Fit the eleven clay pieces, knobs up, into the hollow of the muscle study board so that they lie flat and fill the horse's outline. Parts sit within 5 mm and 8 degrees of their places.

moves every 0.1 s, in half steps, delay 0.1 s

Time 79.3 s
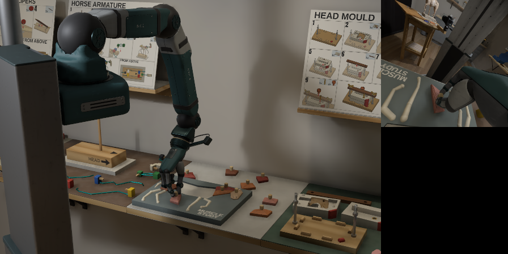C518 R487690678512598487427500432002t515534624i516558625m507544569e482557681

hold
R501498498i500498499
R502498499t500501500i500499500
Rt500499500i500501500
R502498501t500497500i500503500
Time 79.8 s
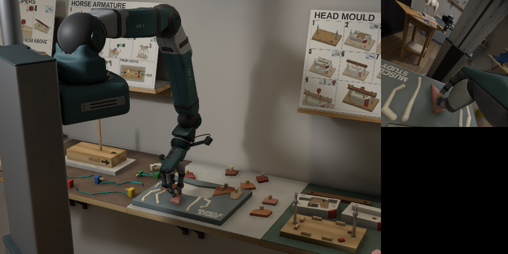C518 R488690678512598487427500432002t515534624i516559626m507544569e482557680

R500490500t500495500i500505500
R500482500501502498500t500496500i499505500
R500470500t500498500i499504500m500500502
R499464498500506494500m500499503
R499470498501520482500m500499504
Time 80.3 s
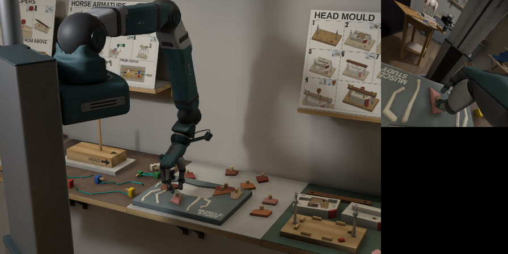C518 R488685678514598487425502433010t515529624i515564625m507544570e482551680

R496486499502536467500t500499500
R494498498506554454500m499500502
R494502498510568447500
R498502499514580446500
R500502500519586451500m500500501
